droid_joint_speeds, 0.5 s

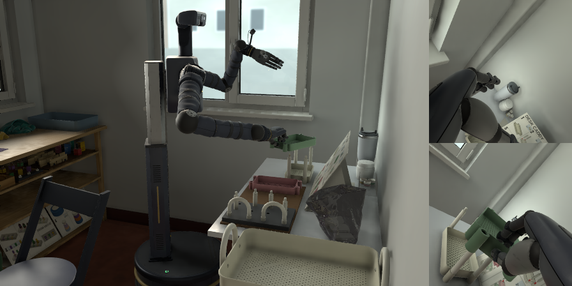R joints -23 64 2 111 -48 22 99, 467 -301 219, 47 37 -80, 59 54 60, 0, tips 18 43 122, 21 59 123, 5 57 122, -10 40 66, -22 39 60. L joints 63 39 -25 125 54 -87 121, 540 115 584, 38 -86 -33, -84 -47 25, 96, tips 15 12 123, 21 -106 124, 4 -106 125, -13 -107 122, -28 -104 102. Torso joints 765. Base. Camera -30 -2039 690, 11 96 -25, 99 -11 0

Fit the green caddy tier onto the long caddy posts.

[1.37, -0.32, -0.81, -0.77, -0.20, 0.96, 0.02, 1.00, 0.000, 0.000, 0.000, 0.000, 0.000, 0.000, 0.000, 0.000, 0.000, 0.000, 0.000, 0.000, 0.000, 0.000, 0.000, 0.00, 0.00, 0.00, 0.00, 0.00, 0.00, 0.00, 0.00, 0.000, 0.000, 0.000, 0.000, 0.000, 0.000, 0.000, 0.000, 0.000, 0.000, 0.000, 0.000, 0.000, 0.000, 0.000, 0.000, 0.000, 0.000, 0.000]
